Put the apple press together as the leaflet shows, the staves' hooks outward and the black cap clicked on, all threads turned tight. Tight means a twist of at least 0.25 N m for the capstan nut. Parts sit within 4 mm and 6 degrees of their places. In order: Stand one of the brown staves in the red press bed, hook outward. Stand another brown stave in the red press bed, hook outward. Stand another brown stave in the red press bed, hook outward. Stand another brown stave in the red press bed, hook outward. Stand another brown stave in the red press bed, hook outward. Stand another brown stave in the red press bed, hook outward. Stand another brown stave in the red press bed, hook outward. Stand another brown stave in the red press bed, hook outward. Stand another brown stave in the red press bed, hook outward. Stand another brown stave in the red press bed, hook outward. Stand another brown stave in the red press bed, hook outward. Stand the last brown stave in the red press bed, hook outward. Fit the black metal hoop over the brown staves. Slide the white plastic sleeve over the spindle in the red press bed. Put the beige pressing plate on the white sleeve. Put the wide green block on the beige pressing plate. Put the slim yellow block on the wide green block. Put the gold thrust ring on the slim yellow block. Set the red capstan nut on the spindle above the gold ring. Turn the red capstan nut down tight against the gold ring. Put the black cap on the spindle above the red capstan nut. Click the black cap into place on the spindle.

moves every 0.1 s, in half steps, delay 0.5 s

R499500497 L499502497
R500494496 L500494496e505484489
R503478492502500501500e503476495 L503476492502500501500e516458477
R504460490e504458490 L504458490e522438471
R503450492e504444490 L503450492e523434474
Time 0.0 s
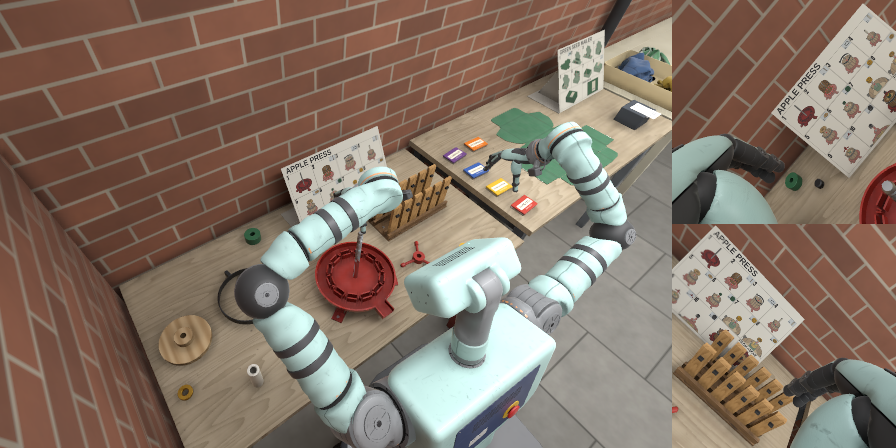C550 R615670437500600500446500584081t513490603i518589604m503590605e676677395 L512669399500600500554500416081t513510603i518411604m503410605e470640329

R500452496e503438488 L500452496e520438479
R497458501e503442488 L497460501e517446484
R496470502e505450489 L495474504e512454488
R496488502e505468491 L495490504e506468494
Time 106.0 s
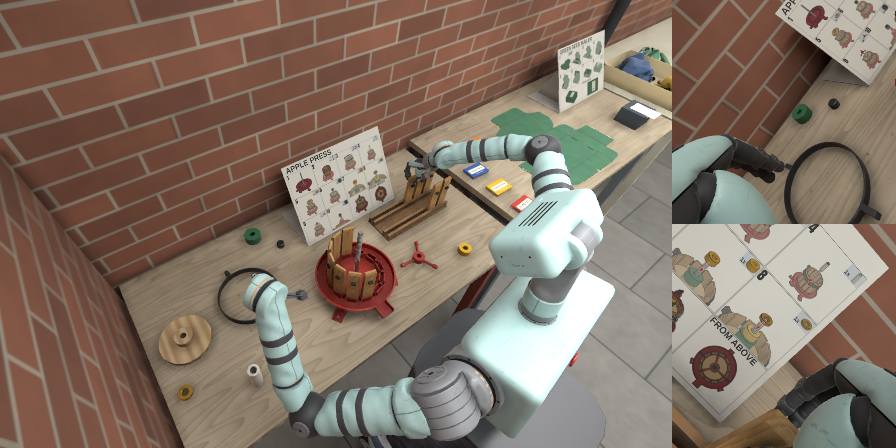C550 R576737506500600499441500581015t513526604i518553605m503553605e645659452 L460712366500600500543500410081t513510603i518411604m503410605e490722301

Rt500506499i500498499m500498499
Rt501511497i500496498m500496498
Rt501513496i500494498
R501496499t501511496i500494498m500496498
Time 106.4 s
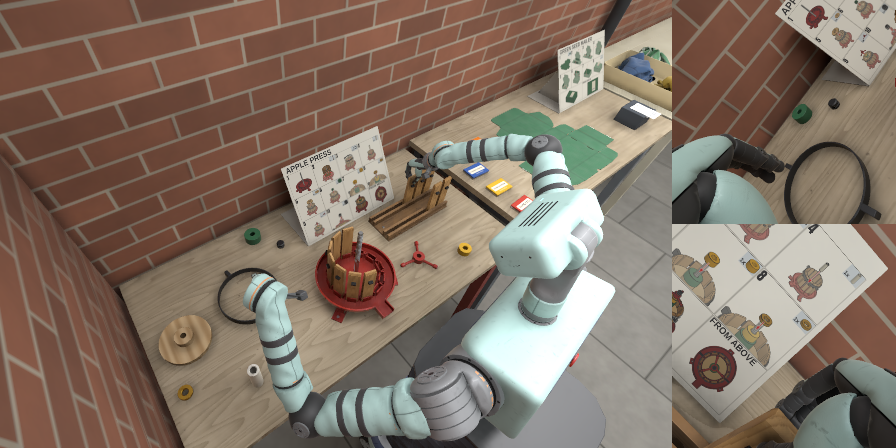C550 R576737506500600499441500581009t513528605i518549606m503548606e645659452 L460712366500600500543500410081t513510603i518411604m503410605e490722301

R501476499t501511496i499493497m500495498
R501454496
R495452482e508470491
R486460465500498500500
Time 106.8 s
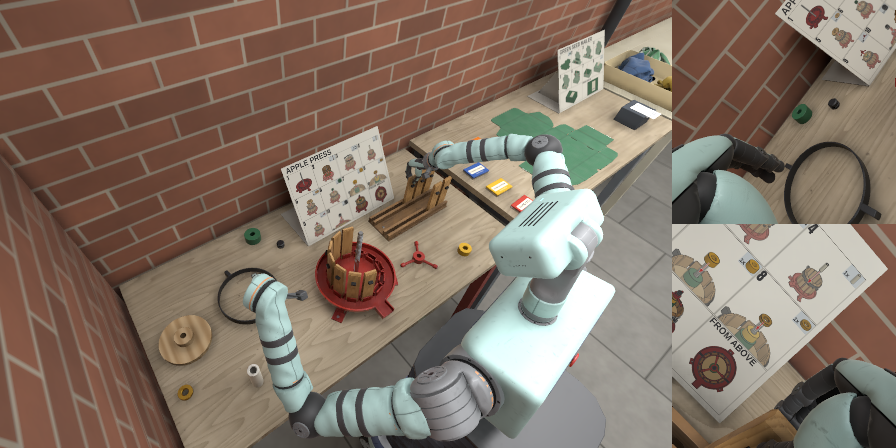C550 R576737506500600499441500581007t513529605i518548605m503548606e645659452 L460712366500600500543500410081t513510603i518411604m503410605e490722301

R473472435500496500500
R462480408500494500500
R455482395500492500500
R454484390500492500500
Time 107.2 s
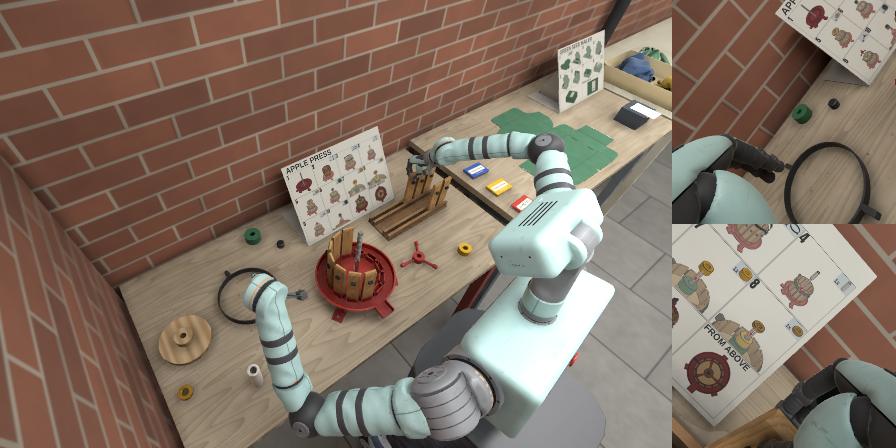C550 R576730506500600500441500581007t513529604i517548605m503548605e647655451 L460712366500600500543500410081t513510603i518411604m503410605e490722301

R453484388500492500500e476474494
R453484388500492500500e464476495
R456484387500490500500e460476493
R458484389497490500500
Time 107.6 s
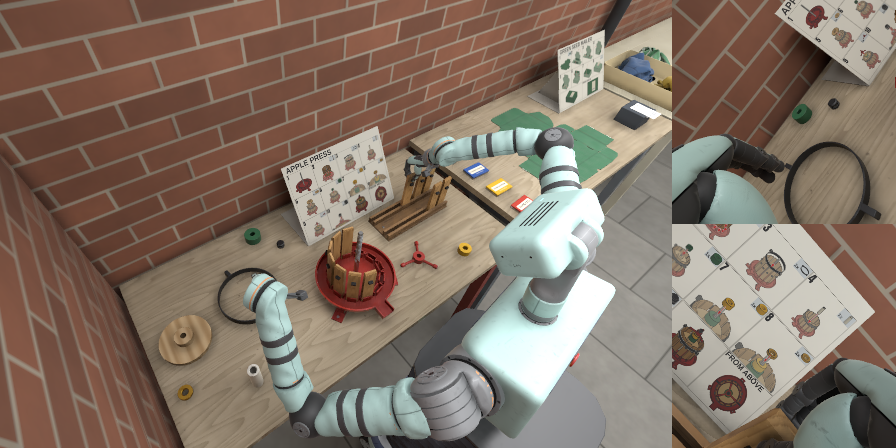C550 R569724490500600500438500579006t513529604i517548605m503547605e647650449 L460712366500600500543500410081t513510603i518411604m503410605e490722301

R459484387497490500500
R462488387500490500500
R463490386500492500500t500511496i500493498m501495498
R463488386500492500500e425470475
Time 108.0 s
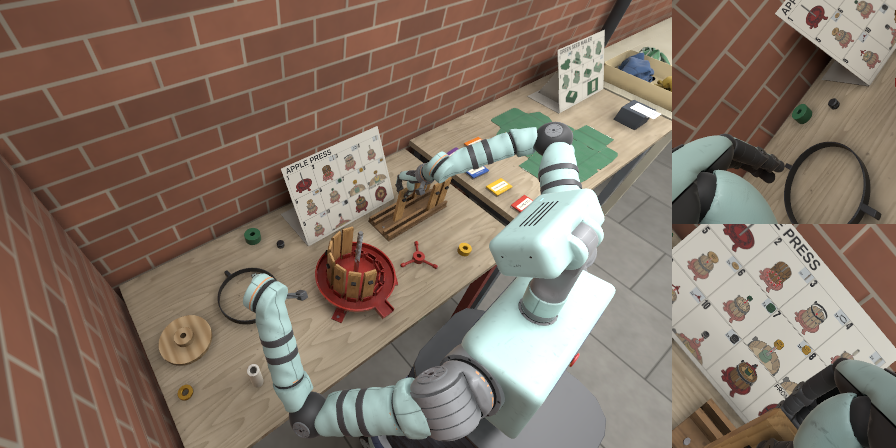C550 R558721466500600501434499575006t513529604i517548605m503547605e641645448 L460712366500600500543500410081t513510603i518411604m503410605e490722301

R466490386500492500500e422466467
R469494385499492501500
R472496391499492501500
R475496402499492499500
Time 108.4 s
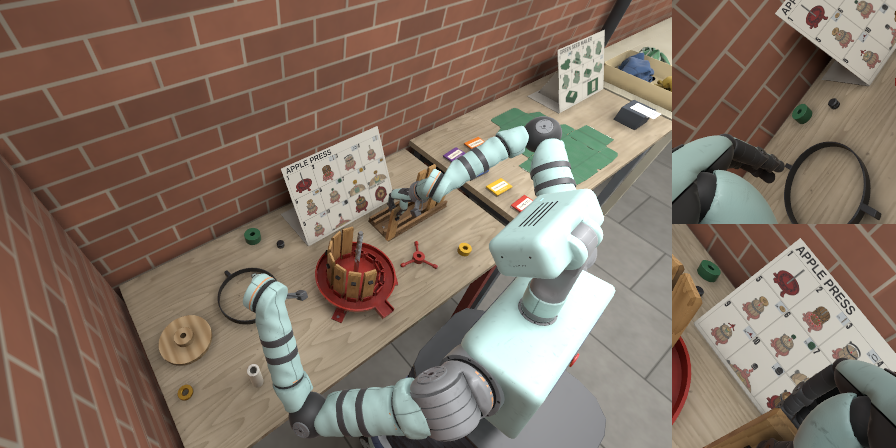C550 R549717442499600501428499570006t513529604i517548605m503547605e628640445 L460712366500600500543500410081t513510603i518411604m503410605e490722301

R482502422499494499500
R487506440499496501500
R494516465
R499524486
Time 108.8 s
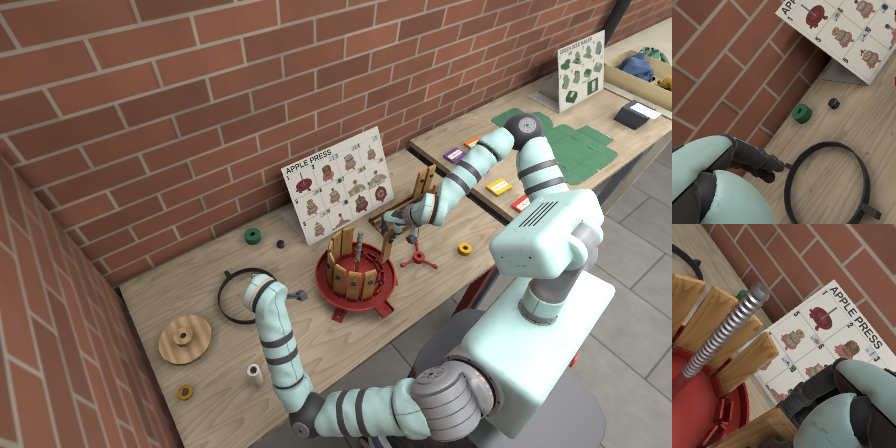C550 R542715417499600501425498566007t513529604i517548605m504547606e610634437 L460712366500600500543500410081t513510603i518411604m503410605e490722301

R501518499
hold
hold
hold
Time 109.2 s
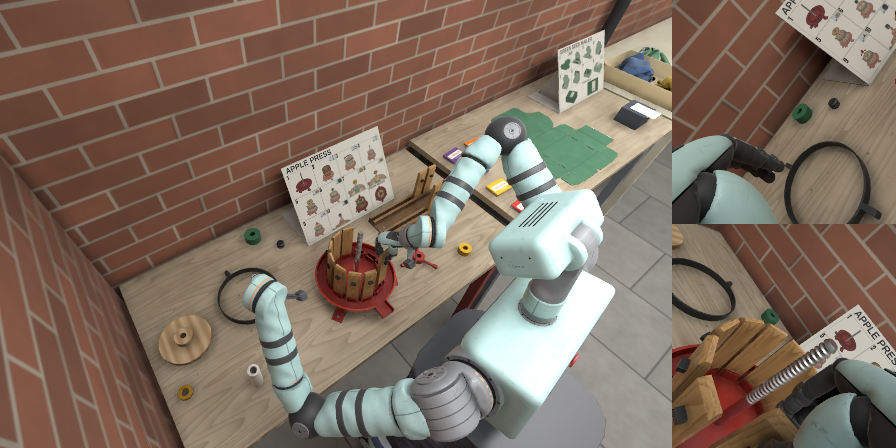C550 R537716401499600501422499563007t513529604i517548605m504547606e600632430 L459712366500600500543500410081t513510603i518411604m503410605e490722301

hold
hold
R504502501
hold
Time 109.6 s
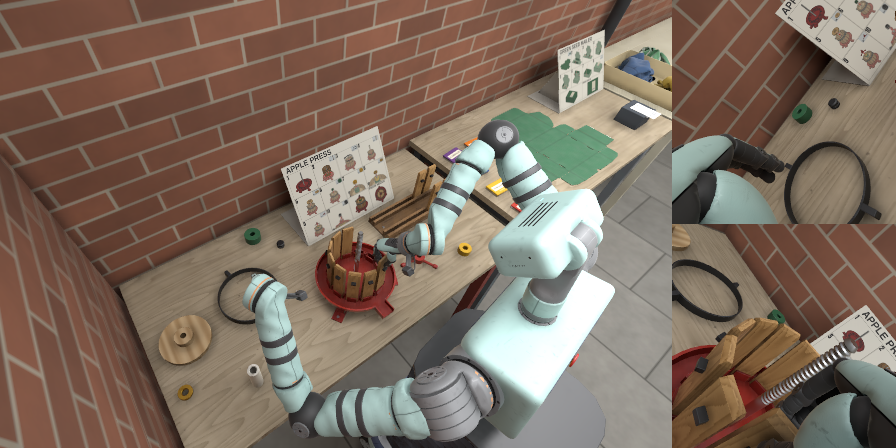C550 R537719400499600501422499563007t513529604i517548605m504547606e598634431 L459712366500600500543500410081t513510603i518411604m503410605e490722301

hold
hold
R503504500501494501500
R503506500503488503500
R503510500503488503500
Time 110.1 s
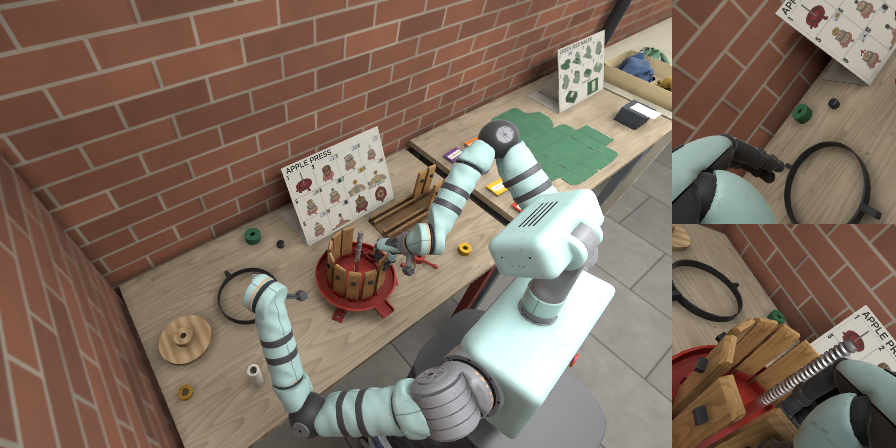C550 R538719400499600501422499563007t513529604i517548605m504547606e599634431 L459712366500600500543500410081t513510603i518411604m503410605e490722301

R503512500
R503512500
R503512500
R503512500
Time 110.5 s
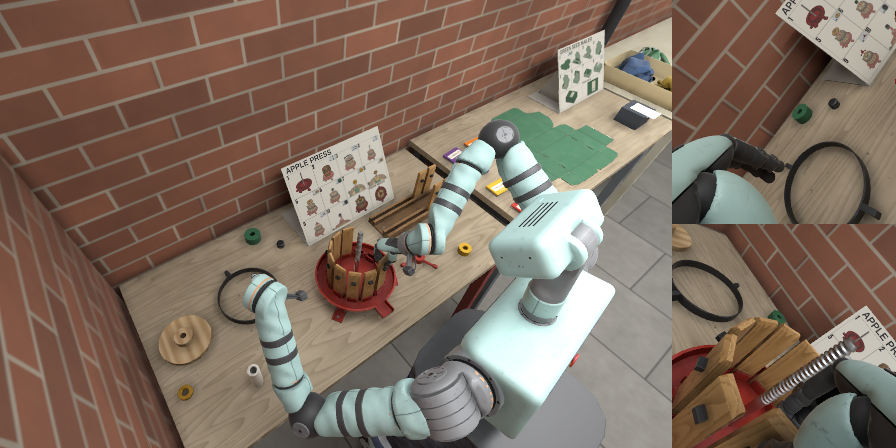C550 R538719400498600501420498560007t513529604i517548605m504547606e599635432 L459712366500600500543500410081t513510603i518411604m503410605e490722301

R503512500
R501512499
R501512499
R503512500
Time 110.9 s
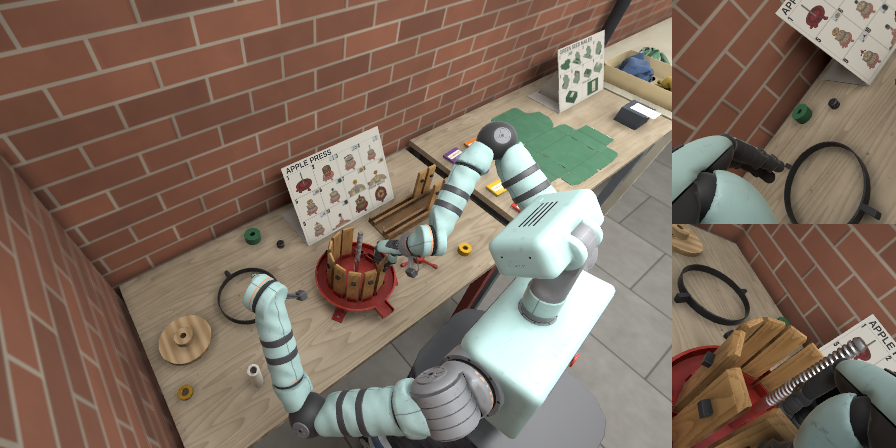C550 R538721400497600502418497557007t513529604i517548605m504547606e599637433 L459712366500600500543500410081t513510603i518411604m503410605e490722301

R503512500
R503512500
R503510500
R503508500
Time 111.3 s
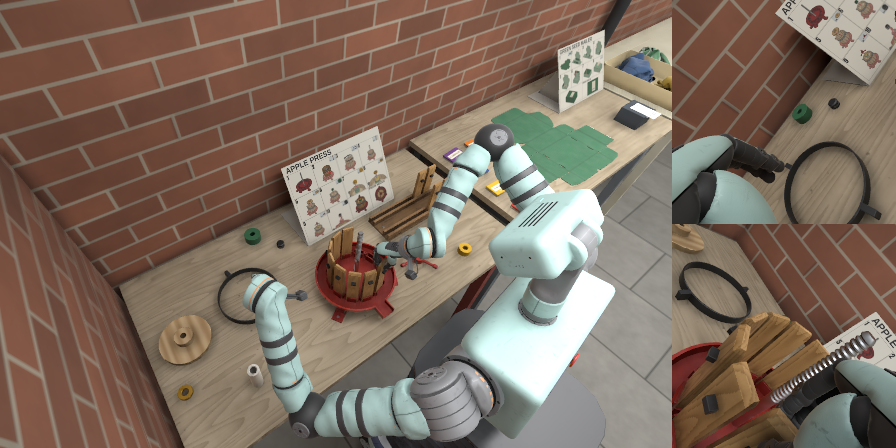C550 R538724400497600502418497557007t513529604i517548605m504547606e597639433 L459712366500600500543500410081t513510603i518411604m503410605e490722301

hold
hold
Rt499508498i500495498m500496498
Rt500503499i500498499m500499499
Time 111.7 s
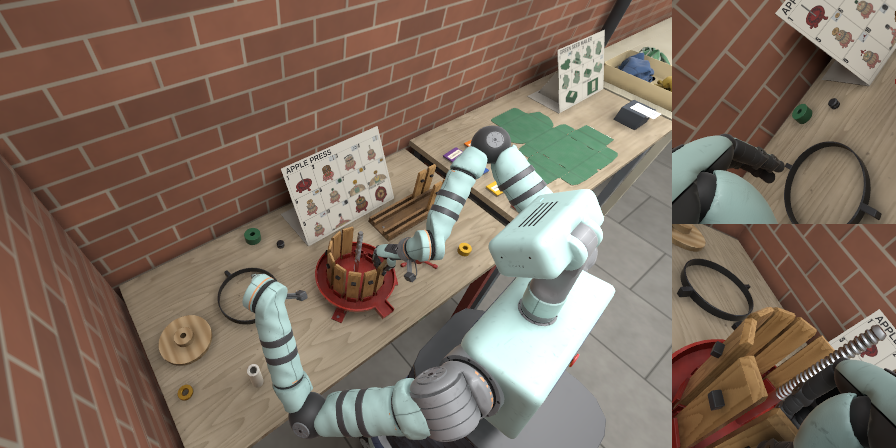C550 R538726401497600502418497557007t513529604i517548605m504547606e596641433 L459712366500600500543500410081t513510603i518411604m503410605e490722301

Rt500499500i500501500m500501500
Rt500499500i500502500m500502500
Rt500498500i500502500m500502500
Rt500498500i500502500m500503500
R501502499t500495500i500506500m500507500
Rt500494500i500507500m500508500
Rt500496500
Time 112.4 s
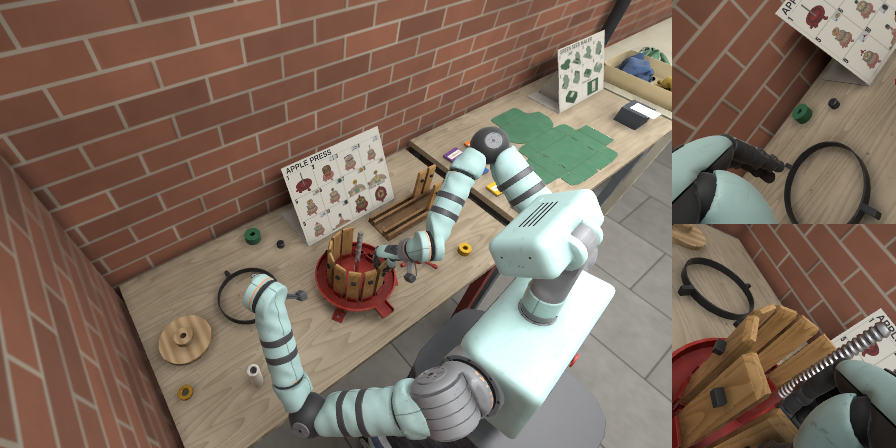C550 R538727401497600502418497557010t513527604i518550605m503549606e596641434 L459712366500600500543500410081t513510603i518411604m503410605e490722301

Ri500503500
Rt500499500
hold
hold
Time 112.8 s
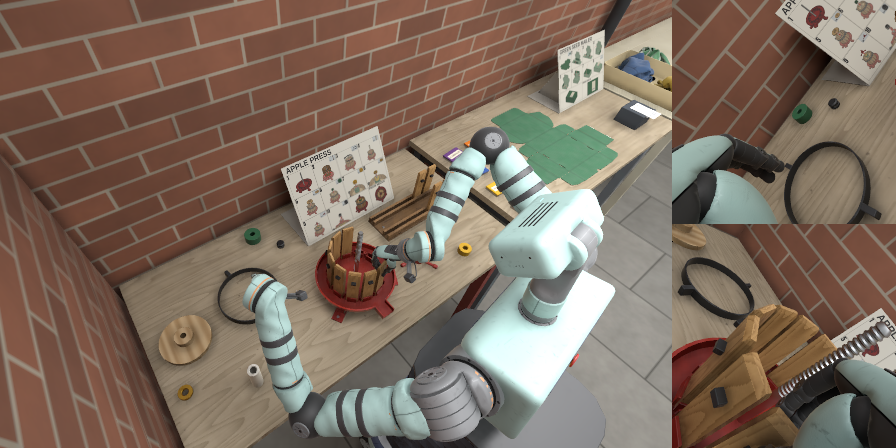C550 R538727401497600502418497557020t513523604i518555605m503555605e596641434 L459712366500600500543500410081t513510603i518411604m503410605e490722301

hold
R503498500
R503476500
R504454501
R511454512
R520470526500502500500
R535486554500506500500
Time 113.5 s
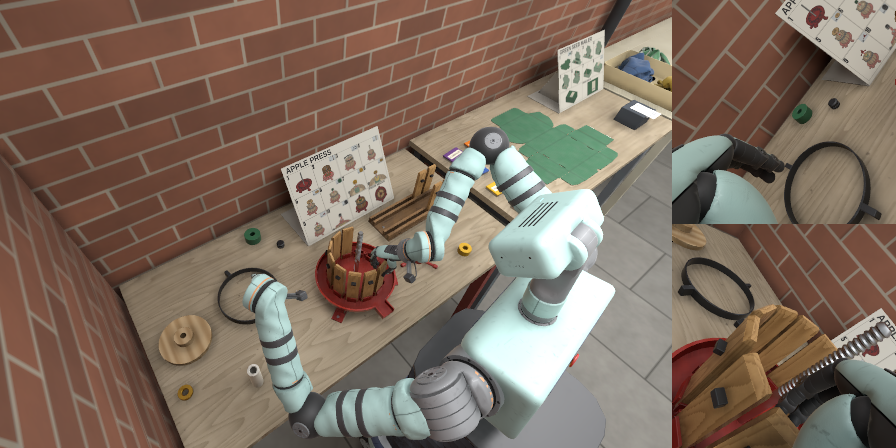C550 R538727401497600502418497557025t513521604i518558605m503558606e596641434 L459712366500600500543500410081t513510603i518411604m503410605e490722301

R551500581500510500500e580500537
R560508595500510500500
R563510595500510497500
R564510596500510497500
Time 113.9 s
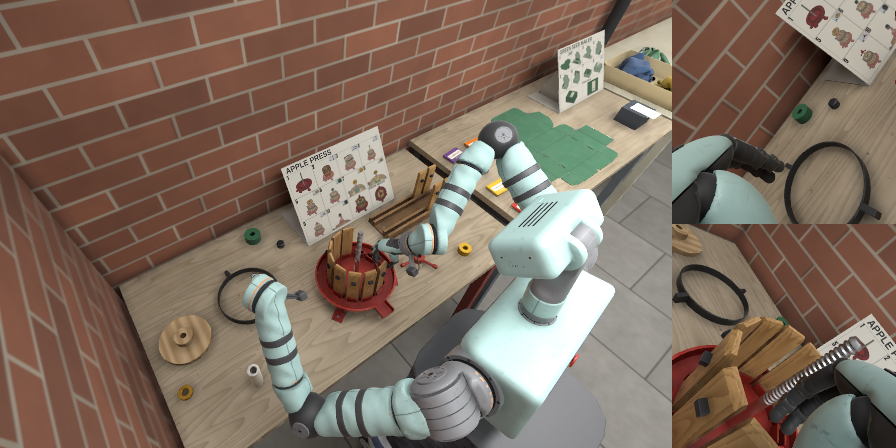C550 R539718402497600502418496557025t513521604i518558605m503558606e603635435 L459712366500600500543500410081t513510603i518411604m503410605e490722301

R563510597500510500500
R561510596500510500500
R561508596501510499500e591516501
R561508596501510499500e583514495
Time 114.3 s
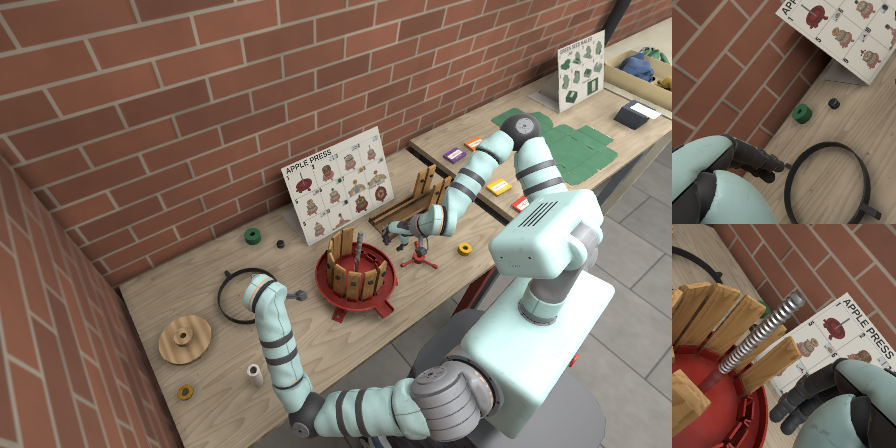C550 R550718420497600502422497562025t513521604i518558605m503558606e623637443 L459712366500600500543500410081t513510603i518411604m503410605e490722301

R561508596501510499500e577520492
R561510596500510497500e569518490
R561510596499510499500e557516487
R561508596500510500500e546514488
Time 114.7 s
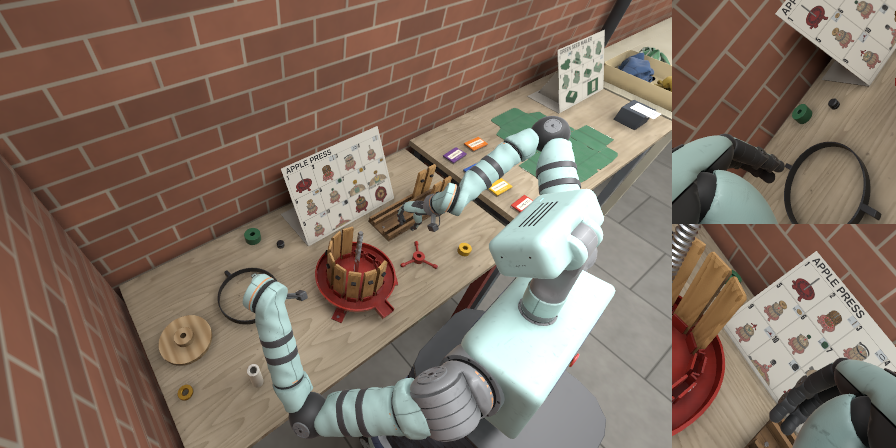C550 R563720442498600501427498568025t513521604i518558605m503558606e646642446 L460712366500600500543500410081t513510603i518411604m503410605e490722301

R561508596501510499500e541518491
R561508596501510499500e534520493
R561510593500510500500e521514495
R552508582500508500500
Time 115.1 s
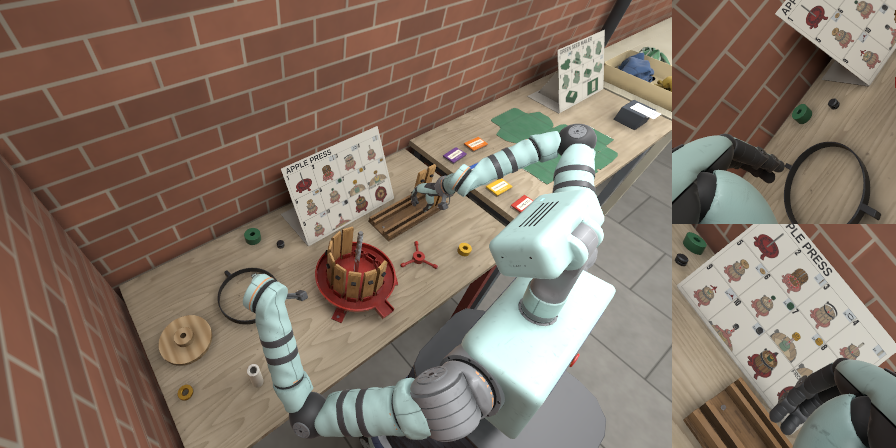C550 R576722463499600500432499573025t513521604i518558605m503558606e662647444 L460712366500600500543500410081t513510603i518411604m503410605e490722301

R542508567501506499500
R527512541501506499500
R514514518
R506510505
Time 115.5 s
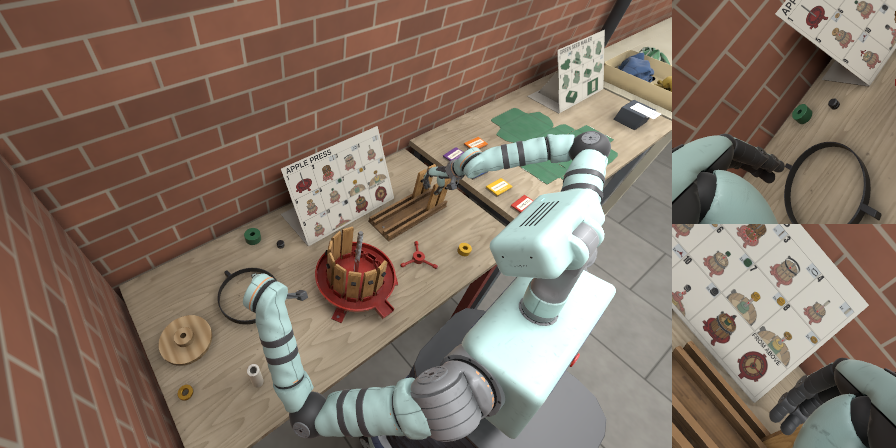C550 R590723485500600500437500578025t513521604i518558605m503558606e669650442 L460712366500600500543500410081t513510603i518411604m503410605e490722301

hold
hold
hold
hold
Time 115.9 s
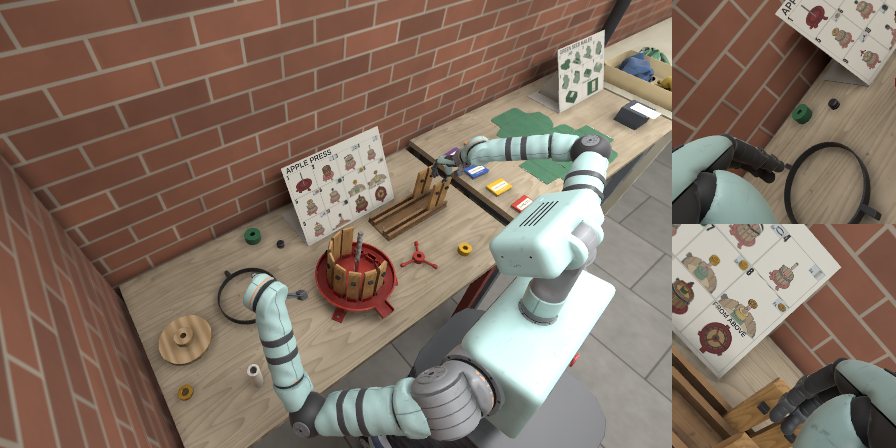C550 R598726497500600499441501581025t513521604i518558605m503558606e669652443 L460712366500600500543500410081t513510603i518411604m503410605e490722301

hold
R498500496
hold
hold
hold
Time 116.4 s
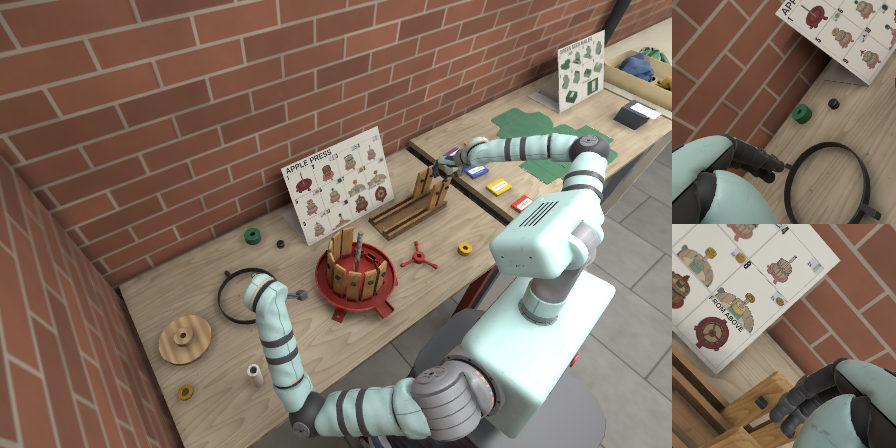C550 R598726498500600500441500581025t513521604i518558605m503558606e669652443 L460712366500600500543500410081t513510603i518411604m503410605e490722301

R500522497
R500544497t500502500i500498500m500498500
R500550497t500504499m500498499
R500546497t500502500m500497500
R501528499t500504500i500495500m500495500
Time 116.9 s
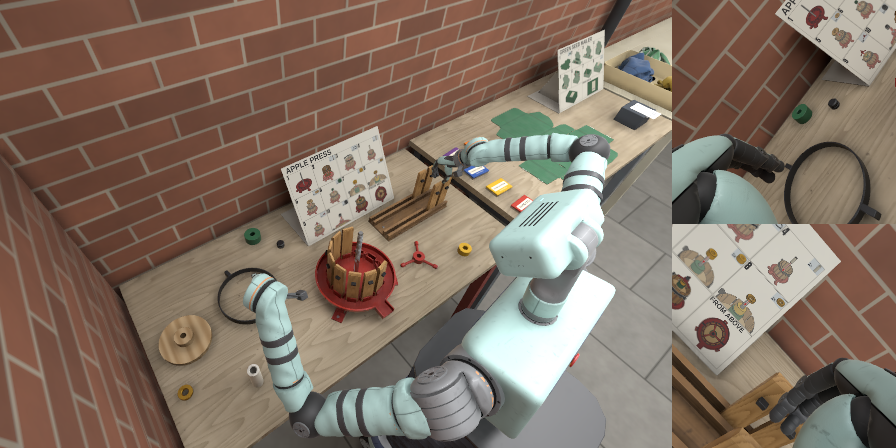C550 R598726498500600500441500581025t513521604i518558605m503558606e668652443 L460712366500600500543500410081t513510603i518411604m503410605e490722301

hold
Rt500503500i500495500m500495500
Rt500503500i500495500m500495500
Rt500503500i500495500m500495500
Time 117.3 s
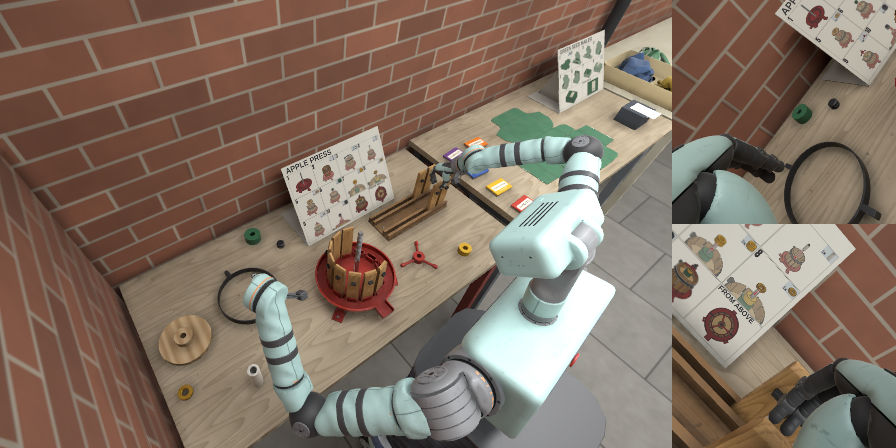C550 R598736497500600500441500581020t513523604i518556605m503556605e665654445 L460712366500600500543500410081t513510603i518411604m503410605e490722301

Rt500504500i500495500m500495500
Rt500499500i500497500m500494500
Rt500503499i500498499m500499499
Rt501509497i500496498m500499498
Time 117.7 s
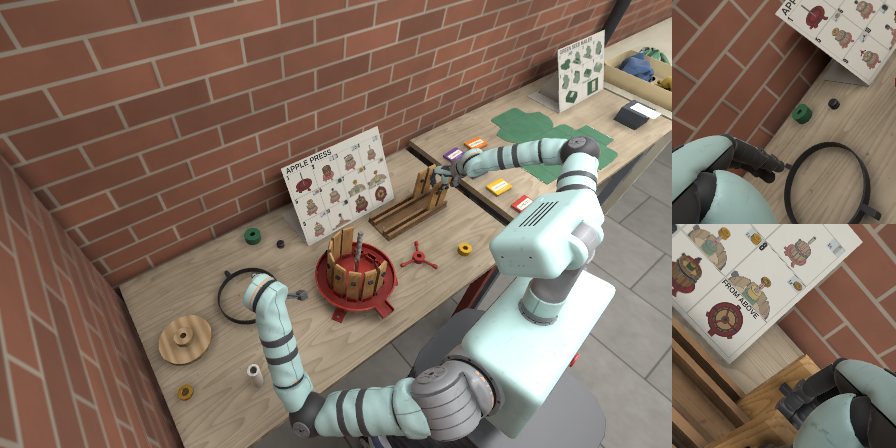C550 R598737497500600500441500581011t513526604i518550605m503550605e665655446 L460712366500600500543500410081t513510603i518411604m503410605e490722301

R500498497t501513496i500495498m500499498
R500474497
R498452496i499493497m500496498
R492452482500496500500
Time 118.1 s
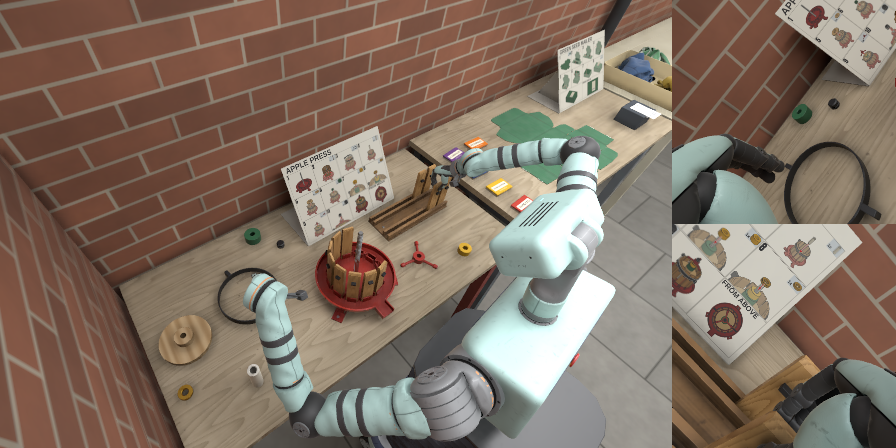C550 R598737497500600500441500581009t513526605i518547606m503546606e665655446 L460712366500600500543500410081t513510603i518411604m503410605e490722301

R480462466500492500500
R459472438500484500500
R442482412500478500500e490484499
R434486400501474501500e482484502
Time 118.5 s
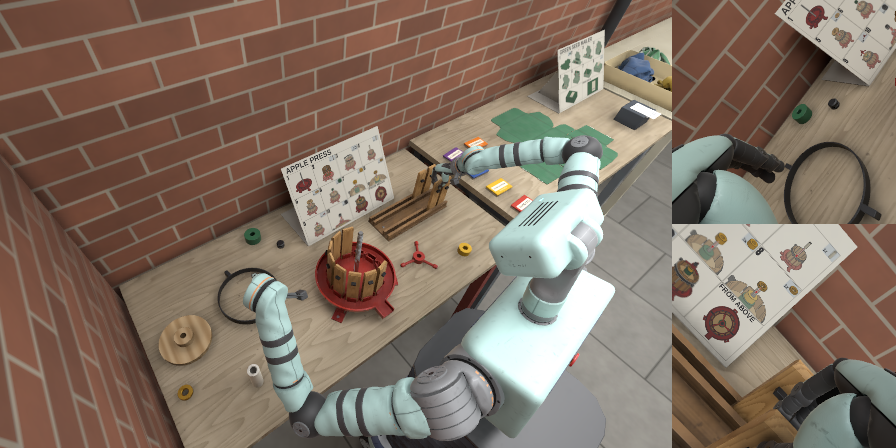C550 R597731497500600500441500581007t513528604i518547605m503548605e667653444 L460712366500600500543500410081t513510603i518411604m503410605e490722301

R431486397500474500500e475486507
R431486397499474501500e464488510
R430486399499474501500e457486512
R430488399499472501500e448484512
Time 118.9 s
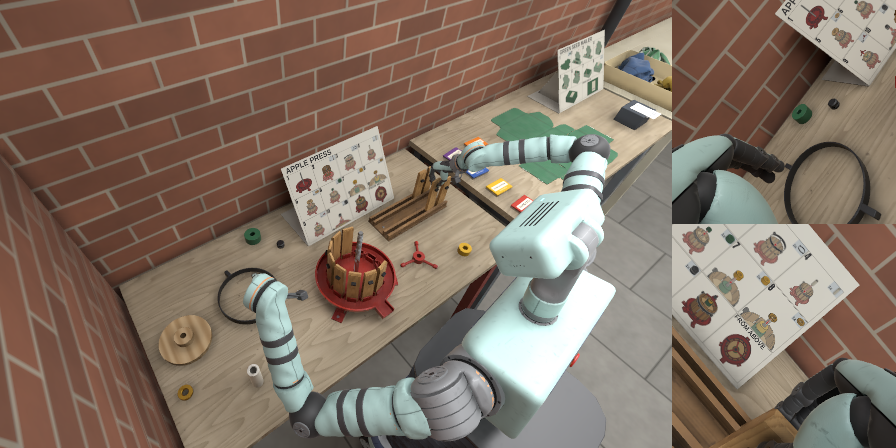C550 R589725485500600500433500574007t513528604i518547605m503547605e668651443 L460712366500600500543500410081t513510603i518411604m503410605e490722301

R430486399499468501500e440482510
R431486397500464500500e435480509
R434486397500462500500e432482506
R437486394499464501500e428482502
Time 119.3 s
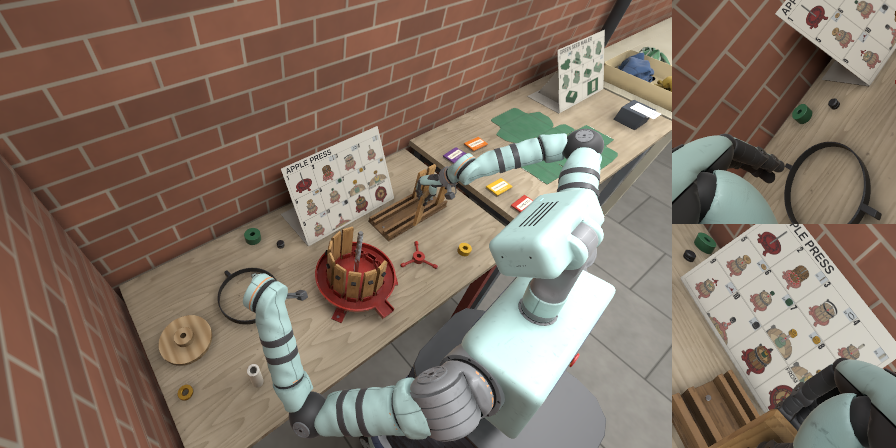C550 R574721463500600501419499559007t513528604i518547605m503547605e660648445 L460712366500600500543500410081t513510603i518411604m503410605e490722301

R440488394499468501500e423482498
R448490399499476501500e420486493
R454492407499482501500e426486489
R464496424499488501500
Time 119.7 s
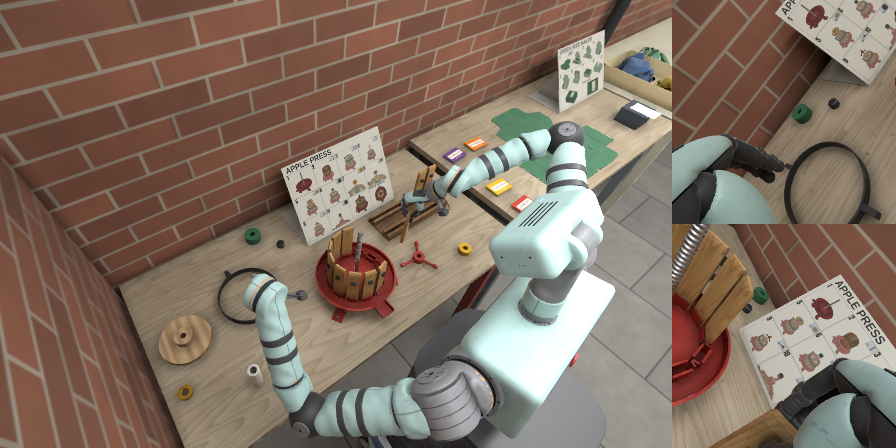C550 R558718441500600501407499536007t513528604i518547605m503547605e646644447 L460712366500600500543500410081t513510603i518411604m503410605e490722301

R473502440499492501500
R486514465499494501500
R496524486
R501518496
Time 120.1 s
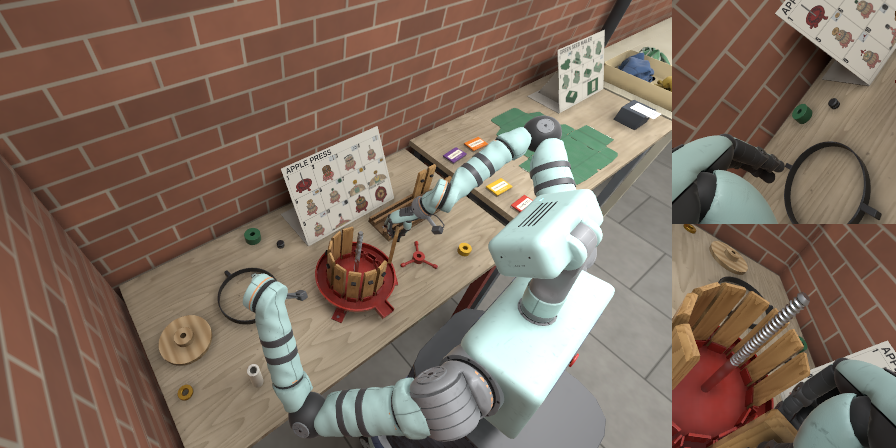C550 R546716419499600501402499518007t513528604i518547605m503547605e629640446 L459712366500600500543500410081t513510603i518411604m503410605e490722301

hold
hold
hold
hold
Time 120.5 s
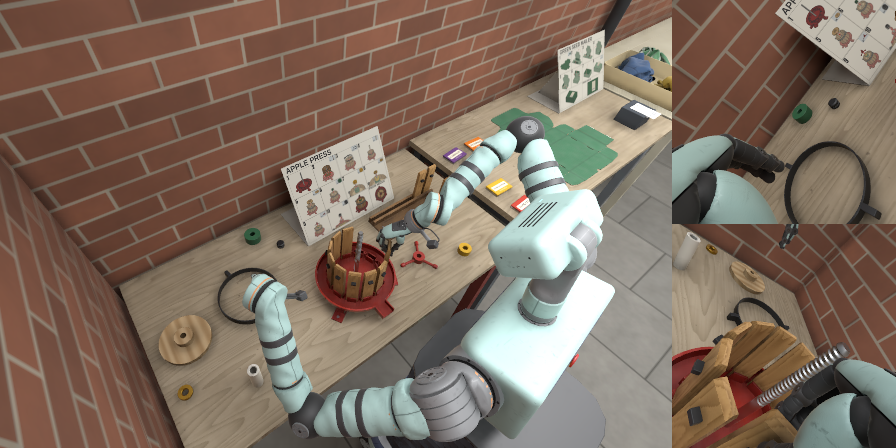C550 R542718410499600500401499513007t513528604i518547605m503547605e620641445 L459712366500600500543500410081t513510603i518411604m503410605e490722301

hold
R503502503
hold
hold
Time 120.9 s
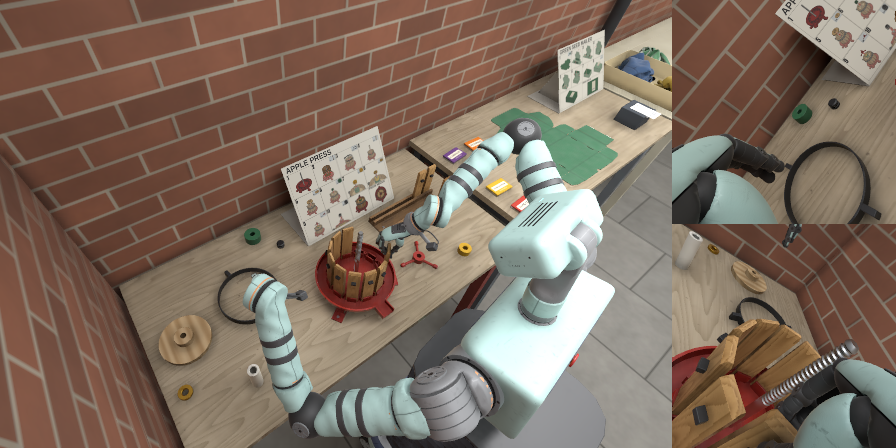C550 R542719410499600500401499513007t513528604i518547605m503547605e620642445 L460712366500600500543500410081t513510603i518411604m503410605e490722301

hold
R503504500
R501508499499498499500
R501510499
R500510500
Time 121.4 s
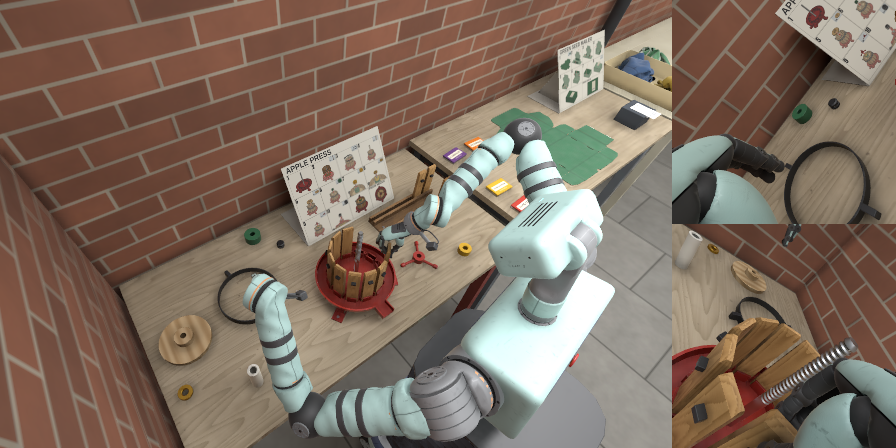C550 R542719410499600500401499513007t513528604i518547605m503547605e621642445 L460712366500600500543500410081t513510603i518411604m503410605e490722301

R500512500
R501512499
R504512498
R503514500t500510497i500494498m501497499
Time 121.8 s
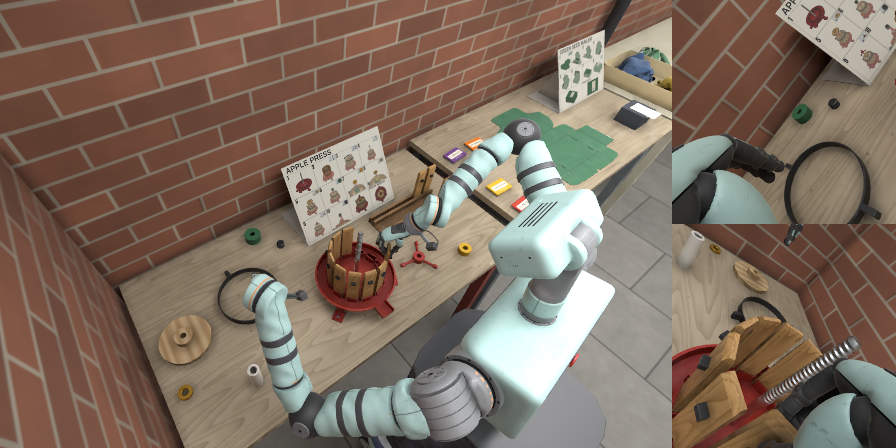C550 R542720410499600499401499512007t513528604i518547605m503547605e620643445 L460712366500600500543500410081t513510603i518411604m503410605e490722301

R500500500
R503494500
hold
hold
